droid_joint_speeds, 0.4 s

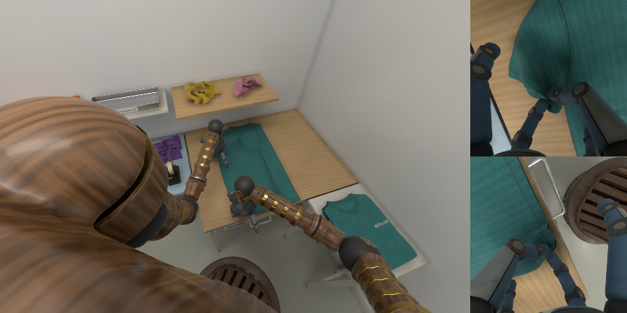R joints 3 41 -93 97 41 -93 -68, 382 203 810, 0 0 -100, -95 31 0, 0, tips 0 -10 174, 116 0 177, 0 8 173, -115 0 177. L joints 55 16 -35 95 -2 -99 148, 590 561 828, 6 23 -97, 98 -17 2, 0, tips 0 11 174, 115 0 177, 0 -9 173, -125 0 173. Torso joints 461. Base. Head 35 52. Camera 97 46 1698, 50 35 -79, 57 -82 0

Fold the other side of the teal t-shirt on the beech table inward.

[0.08, -0.02, 0.06, 0.06, 0.06, -0.04, 0.05, 1.00, 0.000, 0.000, 0.000, 0.000, 0.000, 0.000, 0.000, 0.000, 0.000, 0.000, 0.000, 0.000, -0.05, 0.03, -0.03, 0.11, 0.01, -0.07, -0.12, 1.00, 0.000, 0.023, 0.016, 0.000, 0.000, 0.001, 0.000, -0.030, 0.025, 0.014, 0.000, 0.006, 0.000, 0.000, 0.000, 0.000, 0.00, 0.00]
